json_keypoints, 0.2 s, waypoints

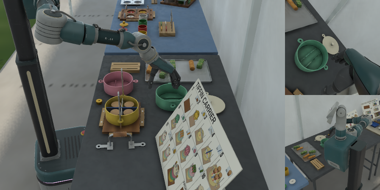R 470 -506 141, -6 -8 -99, 100 -4 -6, 86, tips 15 -6 124, 21 95 127, 4 94 125, -12 97 121, -28 94 107. Base. Camera 132 -1556 867, 19 79 -58, 97 -24 -1
{"arm": {"points": [477.8, -496.5, 260.4, 417.7, -504.0, 144.1, 523.1, -508.2, 137.9], "thumb": [14.8, -6.2, 124.2], "index": [21.4, 95.4, 127.3], "middle": [4.3, 93.6, 125.4], "ring": [-12.2, 97.2, 121.4], "little": [-27.8, 94.1, 107.3]}, "base": [0.0, 0.0, 0.000]}

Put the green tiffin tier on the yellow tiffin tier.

{"arm": {"points": [523.4, -495.3, 257.3, 466.7, -493.1, 142.8, 552.7, -506.2, 133.4], "thumb": [14.8, 6.8, 124.2], "index": [21.4, 92.4, 125.3], "middle": [4.3, 81.6, 125.4], "ring": [-12.2, 84.2, 121.4], "little": [-27.8, 83.1, 109.3]}}
